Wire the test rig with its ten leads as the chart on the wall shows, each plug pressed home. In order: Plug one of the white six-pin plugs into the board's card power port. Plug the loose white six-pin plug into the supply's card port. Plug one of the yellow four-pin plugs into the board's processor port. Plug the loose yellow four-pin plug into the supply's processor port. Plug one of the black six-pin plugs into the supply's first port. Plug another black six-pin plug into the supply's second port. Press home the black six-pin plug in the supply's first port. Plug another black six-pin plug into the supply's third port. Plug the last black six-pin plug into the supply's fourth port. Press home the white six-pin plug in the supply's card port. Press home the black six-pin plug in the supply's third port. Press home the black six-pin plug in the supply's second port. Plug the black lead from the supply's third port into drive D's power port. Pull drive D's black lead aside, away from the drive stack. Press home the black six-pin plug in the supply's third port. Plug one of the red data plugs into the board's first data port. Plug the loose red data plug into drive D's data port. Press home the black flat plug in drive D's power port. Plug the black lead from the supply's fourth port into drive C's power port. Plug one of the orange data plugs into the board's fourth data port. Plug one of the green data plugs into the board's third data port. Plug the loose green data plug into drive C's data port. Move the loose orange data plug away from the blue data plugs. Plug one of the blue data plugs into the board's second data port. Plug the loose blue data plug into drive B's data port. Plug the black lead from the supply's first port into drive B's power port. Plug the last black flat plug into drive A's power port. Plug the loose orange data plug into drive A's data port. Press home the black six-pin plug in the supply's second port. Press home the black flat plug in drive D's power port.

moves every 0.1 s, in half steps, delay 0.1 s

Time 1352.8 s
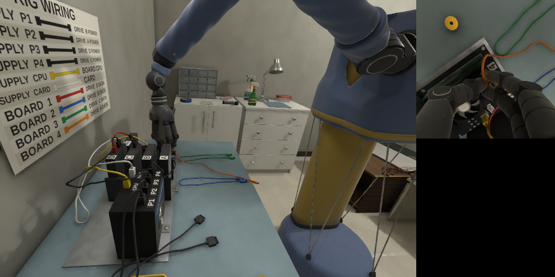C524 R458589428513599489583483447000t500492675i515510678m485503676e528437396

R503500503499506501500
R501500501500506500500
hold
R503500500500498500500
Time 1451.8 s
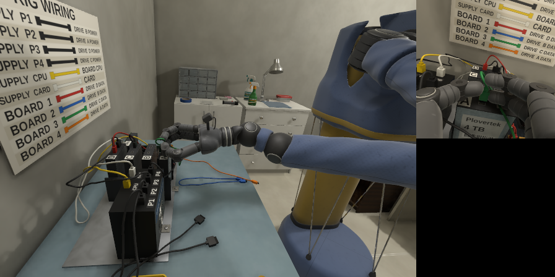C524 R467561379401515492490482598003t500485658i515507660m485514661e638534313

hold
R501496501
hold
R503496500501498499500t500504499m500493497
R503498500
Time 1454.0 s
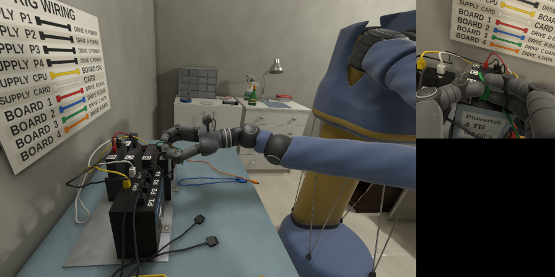C524 R467563379401515492489481598001t500486657i515506659m485514661e638536314

hold
hold
R501504501
R501502501
R501500501
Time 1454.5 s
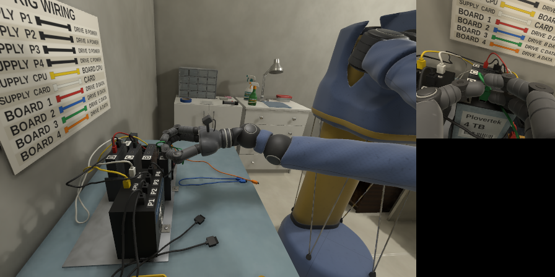C524 R467563379401515492489481598001t500487657i515506659m485514661e638536314

R501498501500500500500
R503500500508500500500e500498500
R503500500513498502500
R503500500510500502500
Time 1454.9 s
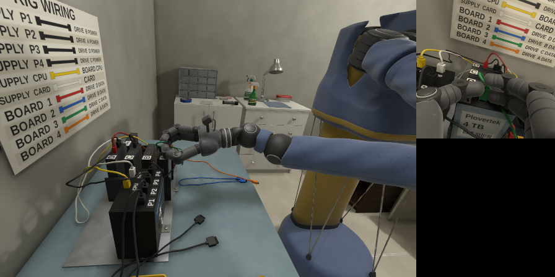C524 R467563379402516492489477597001t500486657i515506659m485514661e638535314

R501500501
hold
R500502503
R501502501500502500500
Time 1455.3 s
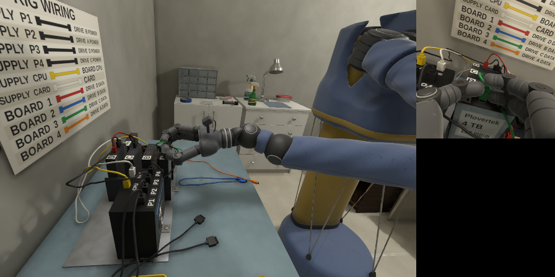C524 R467563379401515493489474596001t500487657i515506659m485514661e639536314

R503502503500504500500
R503504503499498501500
R501504504499492501500
R500504503
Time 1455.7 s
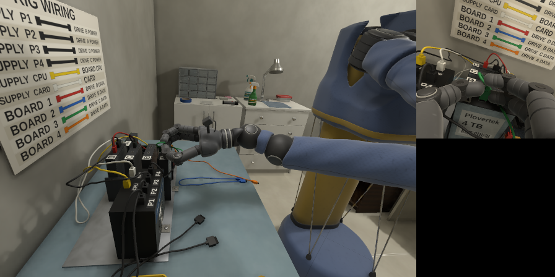C524 R467563379401515492489474596001t500487657i515506659m485514661e639536314

R501506501500502500500
hold
hold
hold
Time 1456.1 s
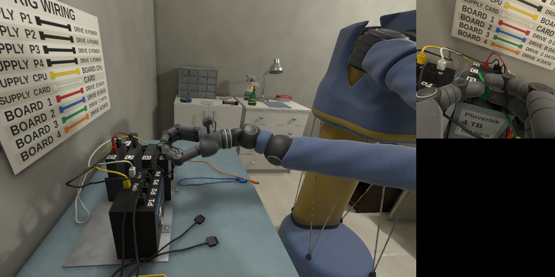C524 R467563379401515492489474596001t500487657i515506659m485514661e639537314

hold
Rt500504497i500499498m500493495
Rt500497500i500508500m500501498
Rt500492502i500514501m500506499
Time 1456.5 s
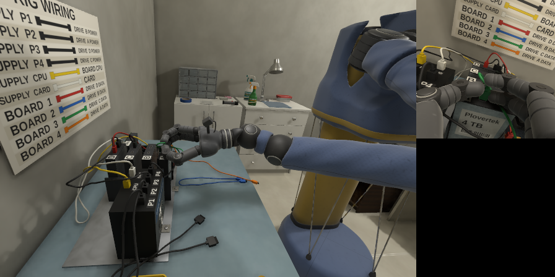C524 R467563379401515492488474596002t500486657i515507659m485514661e639537314

Rt500491502i500513501m500507499
Ri500511501m500506499
Ri500505501m500504500
Rt500499500i500501500m500503500
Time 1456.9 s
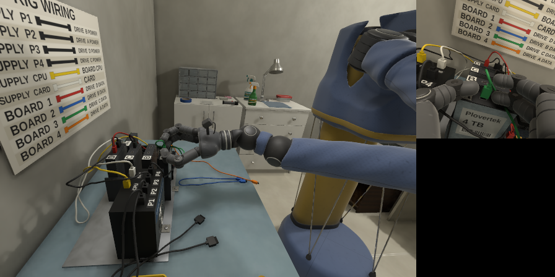C524 R467564379402515492488474596022t500477659i515522660m485521660e639537314

Ri500499500
R500494503t500501500i500498500m500501500
hold
R501494504m500499500
R504494504
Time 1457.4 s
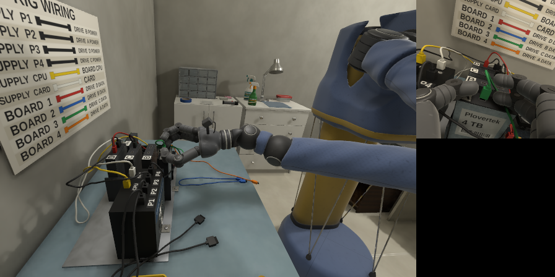C524 R467564379401515492489474596022t500477659i515521660m485523660e639537314

R516494504
R527494505m500499501e517494497
R535490505e524492496
R540482506m500499500e528490495
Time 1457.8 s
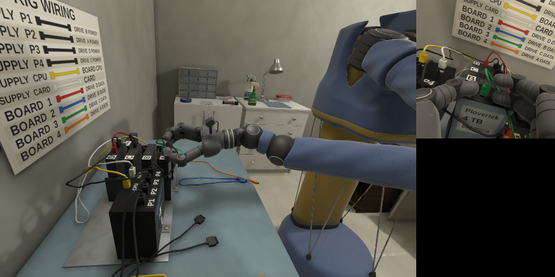C524 R470563379401515492489474596021t500478659i515521660m485522660e641537314

R545462506e531476489
R545442506e531460483
R530456505
R511482503
